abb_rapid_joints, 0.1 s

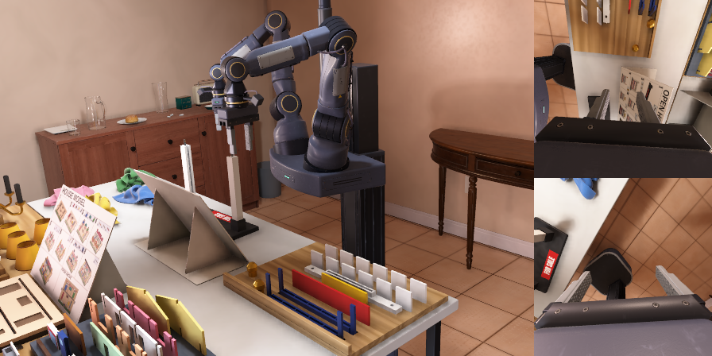R joints 4 -6 -30 119 -24 56 10, 269 -411 297, 0 0 -100, -52 -85 0, 110. L joints 45 15 44 91 149 -78 112, 429 349 376, 0 0 -100, 95 30 0, 46. Torso joints 586. Base. Camera 865 1778 737, -32 -90 -29, -93 35 -7
T_ROB_R: MoveAbsJ [3.5,-5.7,-29.7,119.5,-23.6,56.3,9.9], vmax, fine, tool0;
T_ROB_R: g_MoveTo 110.0;
T_ROB_L: MoveAbsJ [44.8,15.1,43.6,91.5,148.6,-78.5,112.0], vmax, fine, tool0;
T_ROB_L: g_MoveTo 45.5;
Set_torso [586.0];
Set_base [0.0,0.0,0.0];

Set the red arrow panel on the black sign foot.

T_ROB_L: MoveAbsJ [48.0,14.4,42.5,91.5,149.3,-77.3,107.7], vmax, fine, tool0;
